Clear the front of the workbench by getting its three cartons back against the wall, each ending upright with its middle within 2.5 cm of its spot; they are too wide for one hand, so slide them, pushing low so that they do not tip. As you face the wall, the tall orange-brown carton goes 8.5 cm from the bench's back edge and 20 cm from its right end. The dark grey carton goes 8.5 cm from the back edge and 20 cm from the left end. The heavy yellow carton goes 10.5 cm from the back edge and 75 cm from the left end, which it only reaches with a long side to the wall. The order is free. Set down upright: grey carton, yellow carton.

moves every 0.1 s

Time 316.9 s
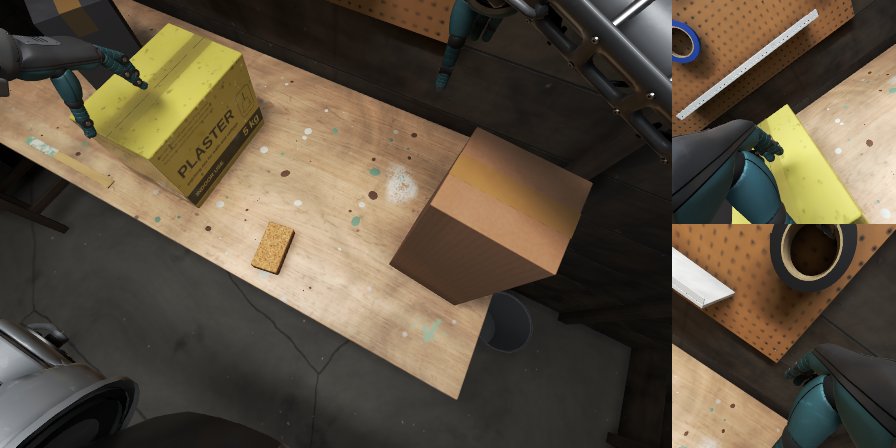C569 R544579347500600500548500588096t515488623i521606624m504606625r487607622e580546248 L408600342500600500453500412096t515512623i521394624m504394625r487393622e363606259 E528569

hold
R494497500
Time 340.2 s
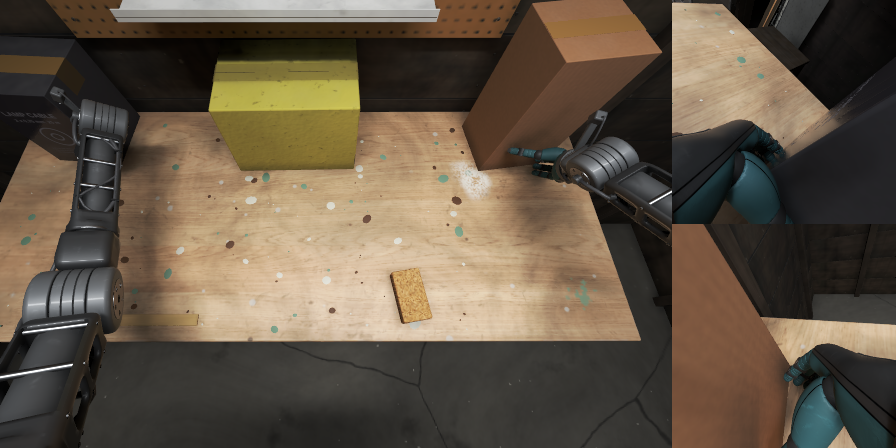C568 R617654358458566562586550504096t515488622i521602625m504606625r487607622e632580244 L353654373464554576560451563096t515514622i521393624m504393625r487393622e406612265 E500568

R491500519500509499500t506504501i501503499 L497499501501499500500t508490503
R494500514501507500500 Li500505502
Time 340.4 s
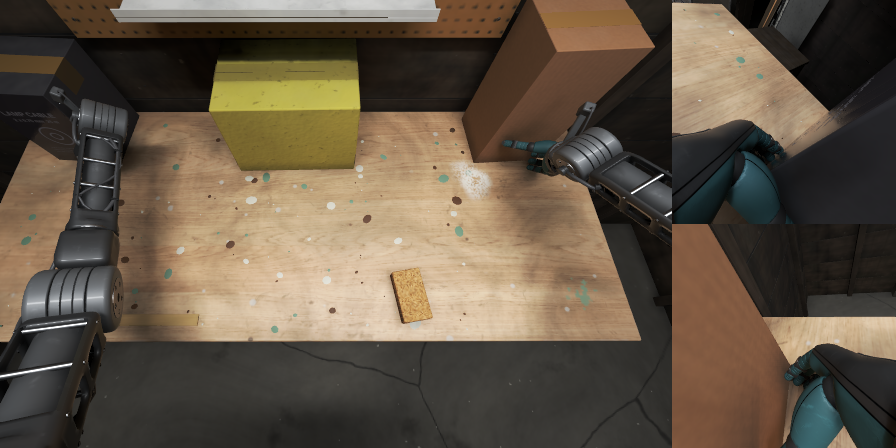C568 R615654362462567564587550499096t514489622i521604624m504606625r487607622e629581248 L353654373464554576560451563096t516513623i522394624m504393626r487393622e406612266 E500568

R498500509t508503501i501500500 Lt507490503
Ri501498500
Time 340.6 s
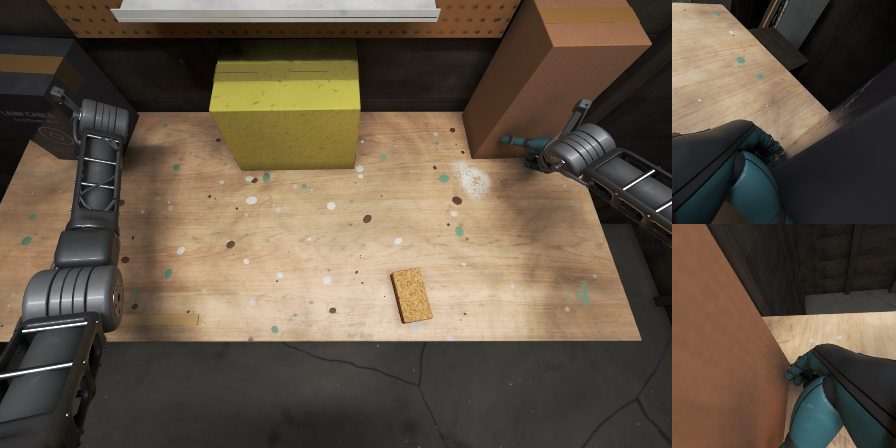C568 R614654364464566566586550497096t514490623i521605624m504606625r487607622e628581250 L353654373463554576560451563096t516512623i522394624m504394626r487393622e406612266 E500568

Ri500496501 L498500501i499505502
Lm500502500
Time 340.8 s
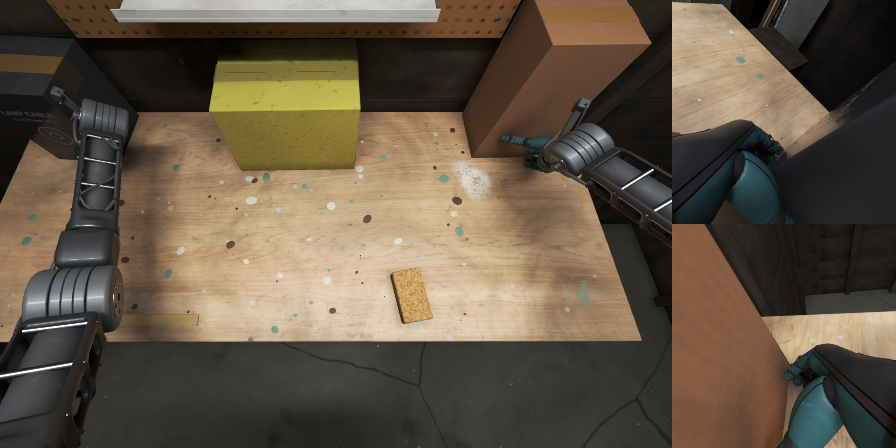C568 R614654364464566566587550497096t516490623i522603624m504606625r487607622e628582250 L353654373463553576560451563096t516512623i522394624m504394626r487393622e406612266 E500568

Rt505501500i500501500
Ri500504500
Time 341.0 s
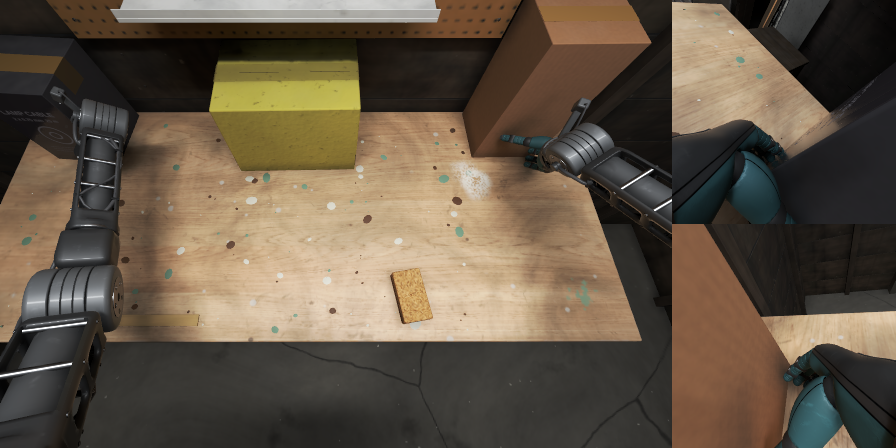C568 R614654364464566566587550497096t518491623i521602625m504606625r487607622e628582250 L353654373463553576560451563096t517512623i521396625m504395626r487393622e406612266 E500568

Rt503501500 Lt505492503i499503501
Rt502501500 Lm500499499
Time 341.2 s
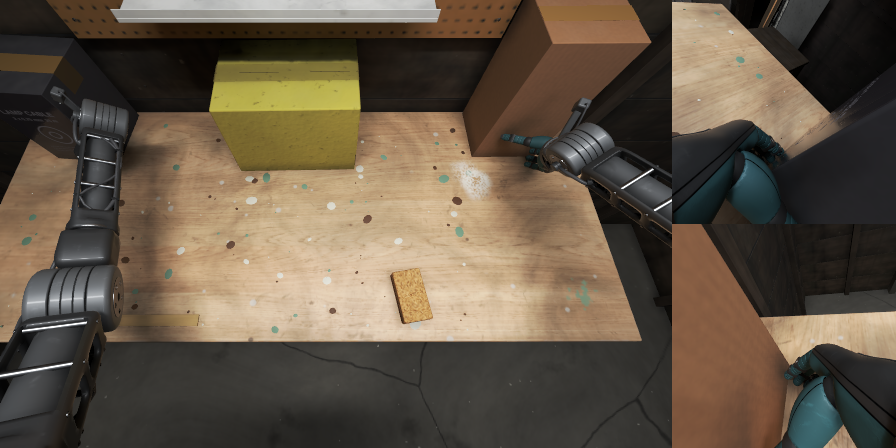C568 R614654364464566566587550497096t519491623i521606624m504606625r487607622e628582250 L353654373463553576560451563096t517511624i521396625m504395626r487393622e406612266 E500568

Rt501501500 Lt504493502i499502501m500499500
R500500500t500501500 Li499501501
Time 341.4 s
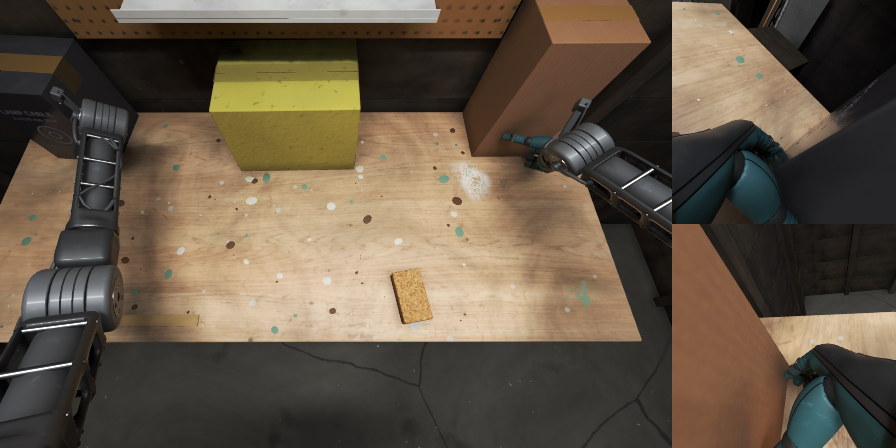C568 R614654364464566566587550497096t519491623i521606624m504606625r487607622e628582250 L353654373463553576560451563096t517510624i521396625m504394625r487393622e406612266 E500568

Rt499500500 Lt503495501m500499500
Rt497498500 Li499501500
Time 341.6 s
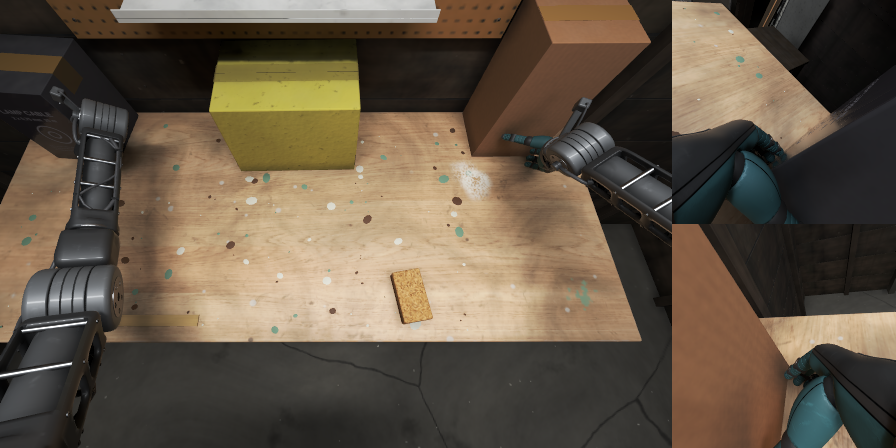C568 R614654364464566566587550497096t519492623i521606624m504606625r487607622e628582250 L353654373463553576560451563096t518509624i521396624m504394625r487393622e406612266 E500568

R499500499t496497500 L499500498t502497501
R500500492t497497500 L505499491499501499500t501497501i500501500
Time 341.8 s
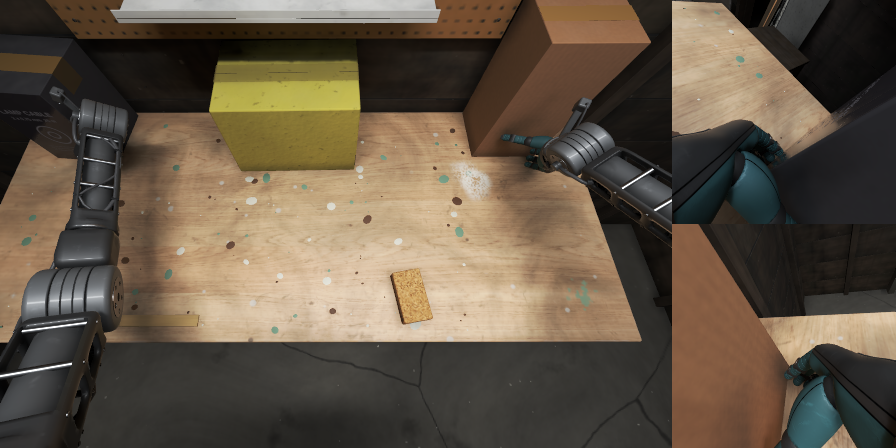C568 R614654364464566566587550497096t517490623i521606624m504606625r487607622e628582250 L353654373463553576560450563096t517509624i520396624m504394625r487393622e406612265 E500568

R501499484 L512497483497504499500t501498501i501500500e491518478
R502497474499500500500 L516495471495506499500t499502499i501498500
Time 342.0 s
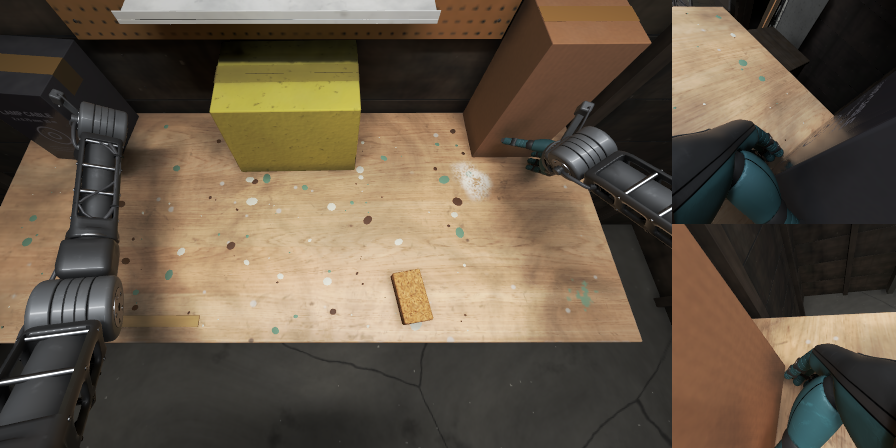C568 R614654361465566566587550497096t515488623i521606624m504606625r487607622e630581247 L355653369466555576561451563096t518507625i520396624m504393625r487393622e404616261 E500568

R503494470 L517491464493507499500t497505499
R504492469 L518489460494506499500i500499500
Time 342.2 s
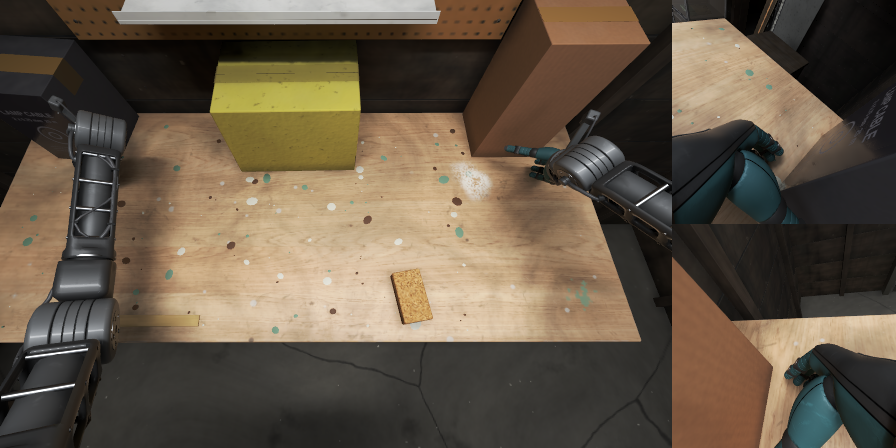C568 R615653355465567566587550496096t515488623i521606624m504606625r487607622e633579242 L359652362470559575564454562096t517509624i521394624m504393625r487393622e401622253 E500568

R506490469 L517489460496504499500t498503499
R507490469 L518491459500500500500
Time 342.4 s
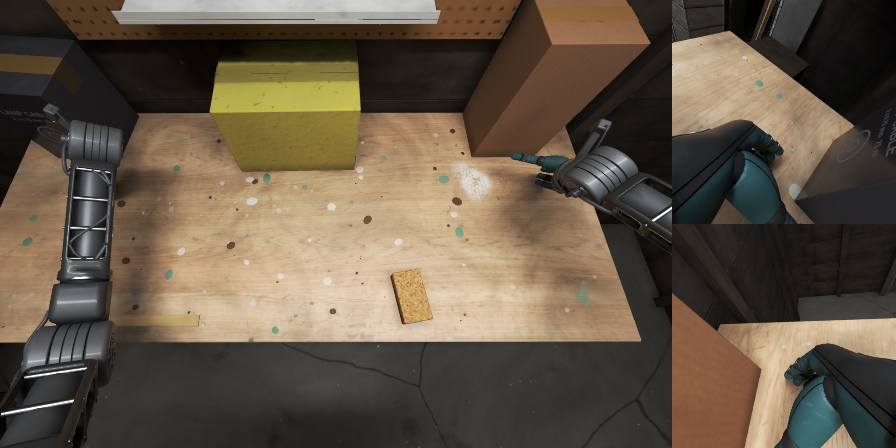C568 R616651348465566566587550496096t515488623i521606624m504606625r487607622e636577236 L363649353473562574565455561096t516511623i521394624m504393625r487393622e399626245 E500568

R507492469 L520493460504496501500e507524465
R505495471 L520496464506494501500e522526470
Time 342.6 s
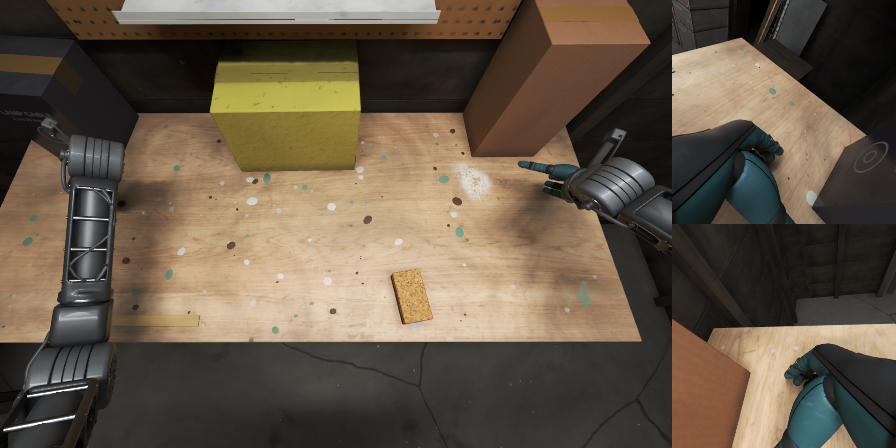C568 R618649341465566566587550496096t515488623i521606624m504606625r487607622e639575229 L367647344471559575564454562096t515512623i521394624m504393625r487393622e400631237 E500568

R505496475 L517498469506493501500e531524476
R503496482 L512499477504494501500e530519483
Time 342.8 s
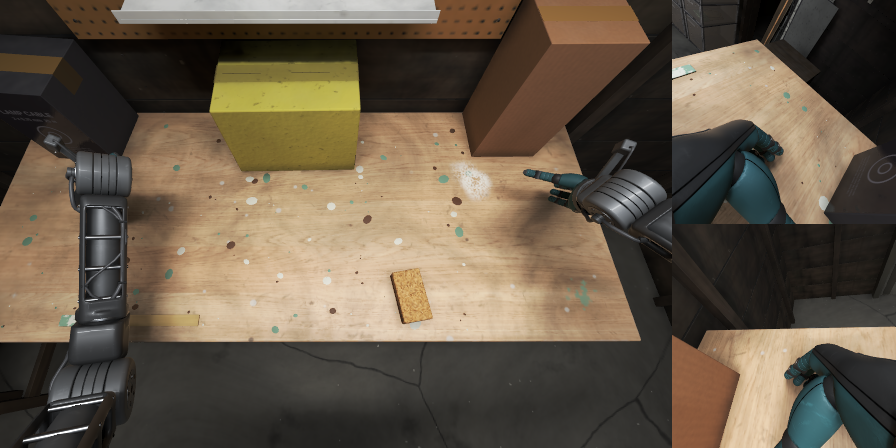C568 R619648335465566566587550496096t515488623i521606624m504606625r487607622e640573224 L371647337467556576561451562096t515512623i521394624m504393625r487393622e406637232 E500568

R502497488 L509501484503496501500e526514489
R501498494 L505500492e516508494
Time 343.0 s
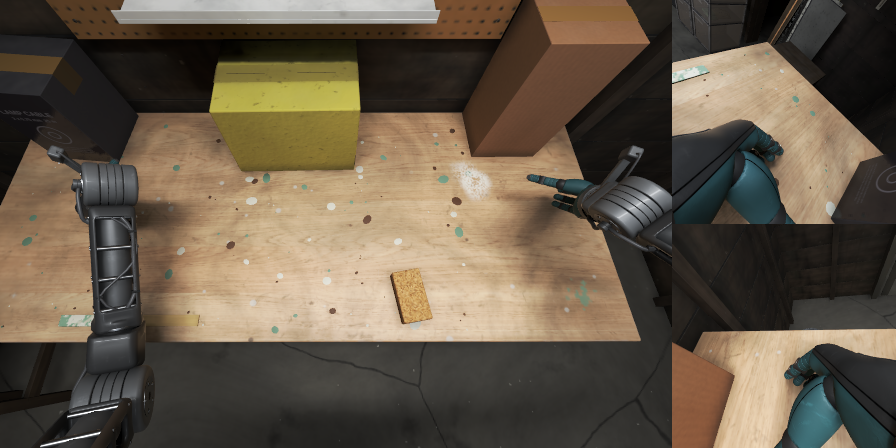C568 R619647332465566566587550496096t515488623i521606624m504606625r487607622e641572222 L372647333464554576560450563096t515512623i521394624m504393625r487393622e412640229 E500568

L502500497
hold
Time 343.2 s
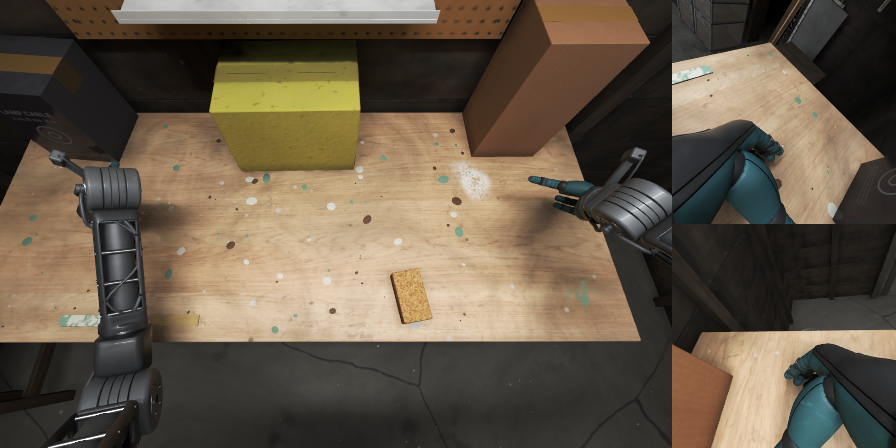C568 R619647332465567566587550496096t515488623i521606624m504606625r487607622e641572221 L373647332464553576559450563096t515512623i521394624m504393625r487393622e413640228 E500568

hold
hold
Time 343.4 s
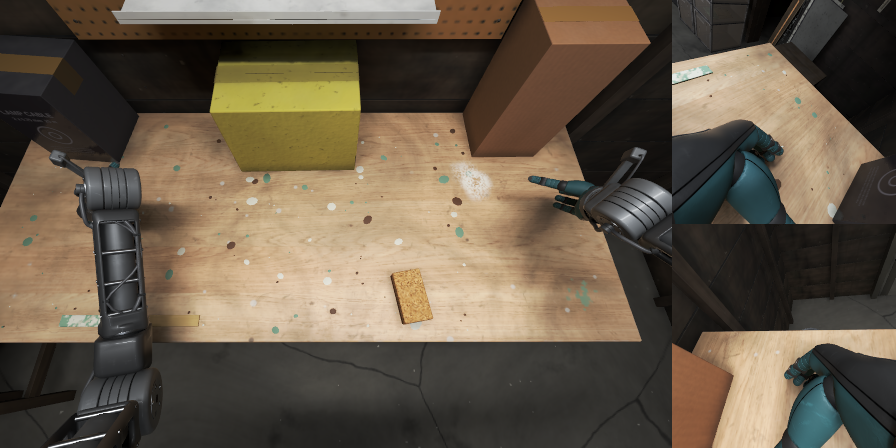C568 R619647332464566566587550496096t515488623i521606624m504606625r487607622e641572221 L373647332464553576559450563096t515512623i521394624m504393625r487393622e414640228 E500568

hold
hold
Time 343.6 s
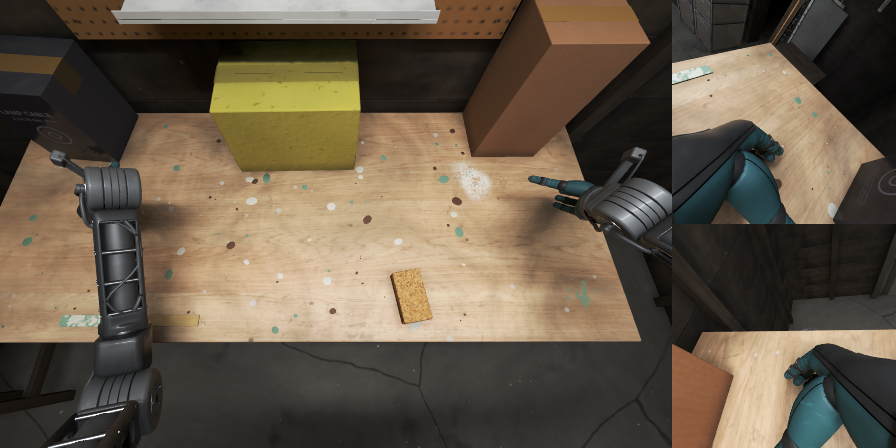C568 R619647332464566566587550496096t515488623i521606624m504606625r487607622e641572221 L373647332464553576559450563096t515512623i521394624m504393625r487393622e413640228 E500568

hold
hold
